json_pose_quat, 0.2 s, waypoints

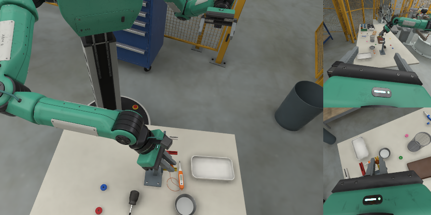R 755 24 1089, 42 51 -75, 77 -64 -1, 13. L 384 375 1254, 75 -62 -22, -65 -75 -12, 110. Base. Camera 975 -173 1752, -53 31 -79, 41 91 9
{"right": {"position": [0.755, 0.024, 1.089], "rotation": [0.155, -0.849, -0.393, -0.317], "gripper": 0.013}, "left": {"position": [0.384, 0.375, 1.254], "rotation": [0.175, 0.718, -0.307, 0.600], "gripper": 0.110}, "base": [0.000, 0.000, 0.000]}

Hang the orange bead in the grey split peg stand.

{"right": {"position": [0.756, 0.024, 1.088], "gripper": 0.008}, "left": {"position": [0.384, 0.374, 1.254]}}
